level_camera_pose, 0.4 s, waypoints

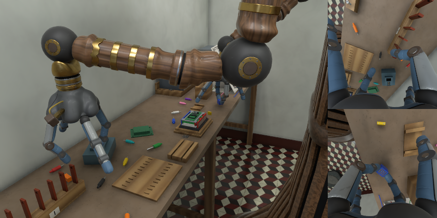R 271 474 1226, -6 100 4, -14 -4 99, 23, tips 0 -21 178, 123 0 174, 0 21 177, -124 0 172. L -240 355 585, 0 100 1, -76 0 -65, 71, tips 0 45 179, 146 0 158, 0 -45 179, -144 0 160. Base. Camera 513, -2 39 92, 100 5 0
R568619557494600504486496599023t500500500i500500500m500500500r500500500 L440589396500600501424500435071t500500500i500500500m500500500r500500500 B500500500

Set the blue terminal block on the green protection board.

R561601547494600502467496594008t500509494i495500502m500486492r507500504 Li499500500m500499500r497500497
